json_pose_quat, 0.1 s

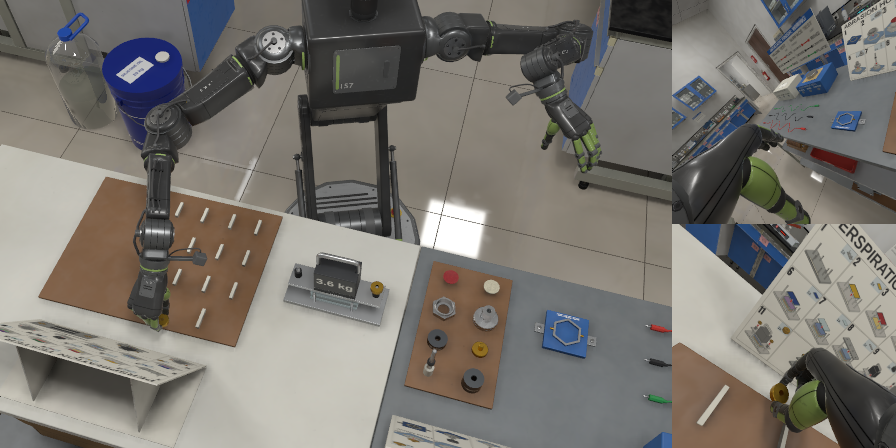R 597 -537 57, 0 0 -100, 93 -37 0, 12, tips 16 28 124, 15 65 126, 7 45 63, -10 43 56, -22 42 51. L 400 420 270, 22 13 -97, -83 -49 -26, 96, tips 15 12 123, 21 -106 124, 4 -106 125, -13 -107 122, -28 -104 102. Base. Camera 1348 -259 1510, -55 9 -83, 13 99 2
{"right": {"position": [0.597, -0.537, 0.057], "rotation": [0.001, 0.829, 0.559, -0.001], "gripper": 0.012, "thumb": [0.016, 0.028, 0.124], "index": [0.015, 0.065, 0.126], "middle": [0.007, 0.045, 0.063], "ring": [-0.010, 0.043, 0.056], "little": [-0.022, 0.042, 0.051]}, "left": {"position": [0.400, 0.420, 0.270], "rotation": [0.113, -0.861, 0.491, -0.063], "gripper": 0.096, "thumb": [0.015, 0.012, 0.123], "index": [0.021, -0.106, 0.124], "middle": [0.004, -0.106, 0.125], "ring": [-0.013, -0.107, 0.122], "little": [-0.028, -0.104, 0.102]}, "base": [0.000, 0.000, 0.000]}

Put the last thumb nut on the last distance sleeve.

{"right": {"position": [0.596, -0.537, 0.061], "rotation": [0.001, 0.828, 0.561, -0.001], "gripper": 0.000, "thumb": [0.020, 0.066, 0.106], "index": [0.023, 0.024, 0.104], "little": [-0.021, 0.041, 0.052]}, "base": [0.000, 0.000, 0.001]}
